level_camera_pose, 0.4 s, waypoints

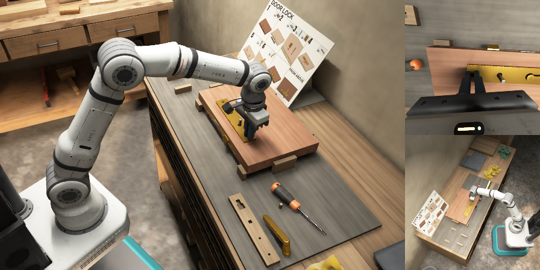R 149 784 799, 1 100 1, -51 0 86, 8. Camera 886, 0 70 71, 100 0 0
R537696450501600501449500586008

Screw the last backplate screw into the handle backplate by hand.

R537696450501600501444500583023
